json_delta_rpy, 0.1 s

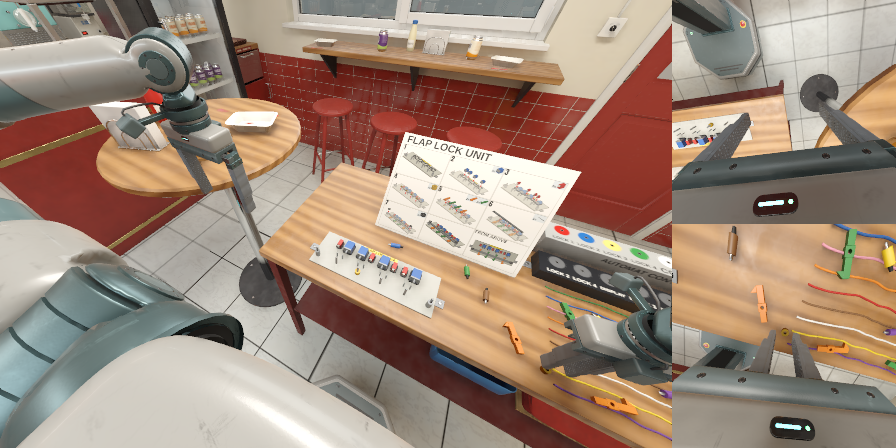R 415 -314 49, 0 0 -100, 15 -99 0, 30. L 348 448 231, 0 0 -100, 0 100 0, 128. Base. Camera 122 37 574, 59 32 -74, 48 -88 0

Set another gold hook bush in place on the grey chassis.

{"right": {"position": {"x": 0.0, "y": 0.3, "z": -1.1}}}
